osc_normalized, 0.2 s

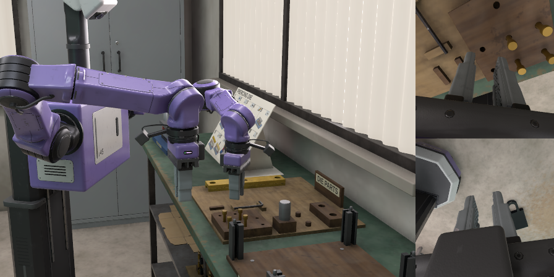R 450 -330 987, 0 0 -100, 50 -87 0, 22. L 513 -10 879, -1 1 -100, -13 -99 -1, 26. Base. Camera 767 -1416 1404, -23 94 -25, 97 23 0

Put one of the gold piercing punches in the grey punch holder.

[0.001, -0.002, -0.001, 0.000, 0.000, 0.000, 0.54, 0.038, -0.100, -0.046, 0.005, 0.009, -0.067, 0.45, 0.000, 0.000, 0.000]
